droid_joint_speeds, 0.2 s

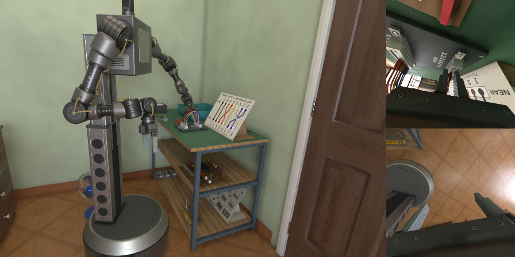R joints -29 9 -3 133 -35 -100 6, 224 -273 860, 11 -19 -98, 56 -80 22, 110. L joints 41 68 -100 86 0 16 50, 422 424 834, 42 -55 -72, 80 59 1, 14. Torso joints 888. Base. Camera 459 -1265 1265, -3 96 -28, 100 5 5

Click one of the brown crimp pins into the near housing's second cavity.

[0.01, 0.00, -0.01, 0.00, -0.01, -0.01, 0.02, 0.00, -0.01, 0.03, 0.00, 0.02, 0.00, 0.02, 0.00, 0.82, 0.001, 0.000, 0.000, 0.00]
